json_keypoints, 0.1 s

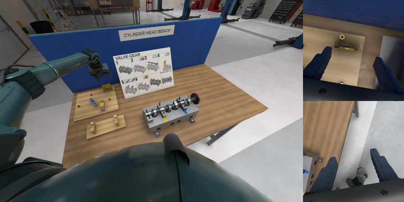R 376 -418 389, 28 -15 -95, -51 -86 -1, 58. L 633 448 134, 33 15 -93, 47 -88 2, 74. Base. Head 10 49. Camera 106 14 567, 65 12 -75, 18 -98 0
{"right": {"points": [342.9, -399.4, 503.0, 396.3, -383.7, 389.6, 356.4, -451.3, 388.7]}, "left": {"points": [593.8, 430.1, 245.6, 654.9, 406.0, 134.6, 611.0, 489.6, 132.5]}, "base": [0.0, 0.0, 0.000], "head": [0.177, 0.849]}

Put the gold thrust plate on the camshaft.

{"right": {"points": [342.8, -399.6, 502.9, 396.2, -383.9, 389.6, 356.3, -451.5, 388.6]}, "left": {"points": [596.7, 437.3, 215.9, 659.2, 418.6, 104.6, 611.3, 500.0, 104.2]}}
